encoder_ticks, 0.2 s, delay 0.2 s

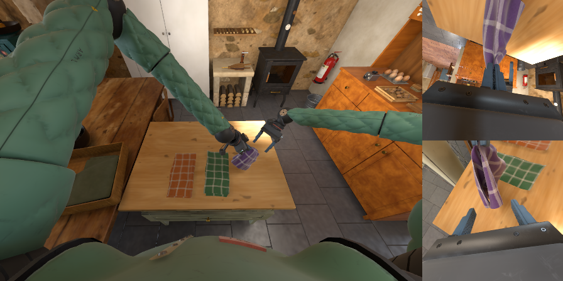R joints 78 58 -107 98 128 -67 -104, 647 -289 949, -42 56 -71, 80 60 0, 78. L joints 108 5 -138 117 4 -20 -75, 588 -196 1006, 17 -65 -74, 97 25 0, 3. Torso joints 853. Base. Head 0 50. Camera 143 -6 1607, 64 0 -77, 0 -100 0
2937,2711,832,3168,3500,1281,859,78,3278,2107,476,3382,2093,1815,1194,3,853,0,0,2048,2047,2616

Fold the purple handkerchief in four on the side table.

2923,2694,836,3158,3508,1258,827,78,3278,2107,476,3382,2092,1815,1194,5,853,0,0,2048,2047,2616
